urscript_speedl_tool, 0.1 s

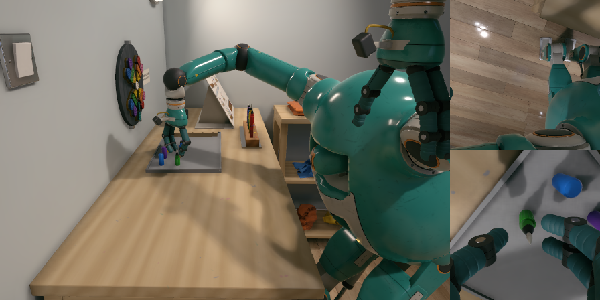R -160 375 1006, -3 100 5, -72 -5 69, 29, tips 0 -24 146, 12 22 147, -12 23 147. L 238 132 433, 0 100 0, -25 0 97, 126, tips 0 75 145, 12 -74 147, -12 -74 147. Base. Camera 441, 0 35 94, 100 0 0

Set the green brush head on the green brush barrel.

speedl(in_tool([-0.001, 0.000, 0.023, 0.00, 0.00, 0.00]), a=5) # right
rq_move(194) # right
set_thumb([0.000, 0.000, 0.000]) # right
set_index([0.000, 0.000, 0.000]) # right
set_middle([0.000, 0.000, 0.000]) # right
speedl(in_tool([0.000, 0.000, 0.000, 0.00, 0.00, 0.00]), a=5) # left
rq_move(0) # left
set_thumb([0.000, 0.000, 0.000]) # left
set_index([0.000, 0.000, 0.000]) # left
set_middle([0.000, 0.000, 0.000]) # left
set_base([0.000, 0.000, 0.00])
